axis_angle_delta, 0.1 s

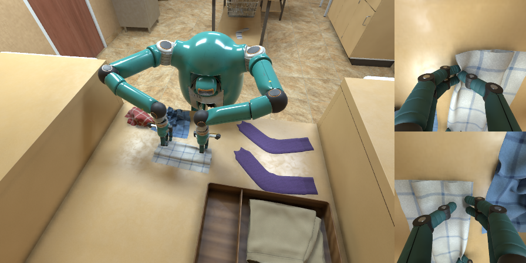R 420 -154 23, -3 0 -100, -100 0 3, 16, tips 0 -16 146, 12 16 148, -12 18 148. L 426 42 15, -4 0 -100, 100 0 -4, 0, tips 0 5 143, 12 -7 145, -12 -7 145. Base. Camera 1015 179 878, -62 -17 -77, -21 98 -5

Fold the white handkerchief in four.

right position: -0.1 0.0 0.3; rotation: 0.21 -0.98 0.00 1.1; gripper: 2.1; thumb: 0.0 -0.5 0.0; index: 0.0 0.3 -0.1; middle: 0.0 0.1 -0.1
left position: 0.0 0.0 -0.2; rotation: 0.53 0.81 -0.26 0.1; thumb: 0.0 0.2 0.1; index: 0.0 0.0 0.1; middle: 0.0 0.0 0.1
base: 0.0 0.0 0.0
